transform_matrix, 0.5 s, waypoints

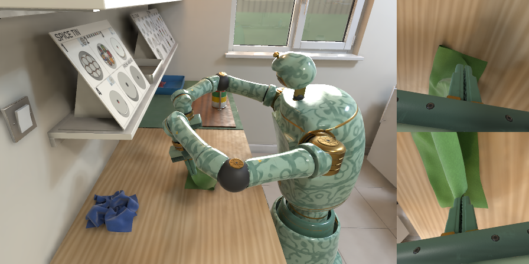R 550 -96 89, -29 0 -96, 96 1 -29, 2. L 546 134 88, -29 -1 -96, 96 1 -29, 2. Base. Camera 513 913 676, 2 -88 -47, -100 -3 2
right matrix: -0.008 0.958 -0.286 0.550 1.000 0.008 -0.002 -0.096 0.001 -0.286 -0.958 0.089; gripper: 0.002
left matrix: -0.009 0.956 -0.295 0.546 1.000 0.006 -0.010 0.134 -0.008 -0.295 -0.956 0.088; gripper: 0.002
base: 0.000 0.000 0.000

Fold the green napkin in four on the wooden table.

right matrix: -0.008 0.937 -0.350 0.572 1.000 0.010 0.003 -0.094 0.006 -0.350 -0.937 0.047; gripper: 0.003
left matrix: -0.008 0.933 -0.359 0.569 1.000 0.005 -0.010 0.136 -0.008 -0.360 -0.933 0.046; gripper: 0.003
